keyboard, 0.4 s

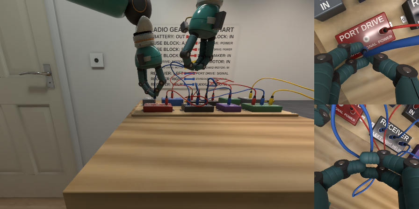R 112 -32 335, -8 97 24, 82 -8 57, 0, tips 0 -10 129, 12 -1 130, -12 -2 129. L -10 39 380, 17 94 28, 88 -2 -47, 0, tips 0 7 145, 12 -13 147, -12 -3 144. Base. Head 0 13. Camera 125, 0 22 98, 100 0 0

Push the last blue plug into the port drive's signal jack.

L> d10 f8 w10
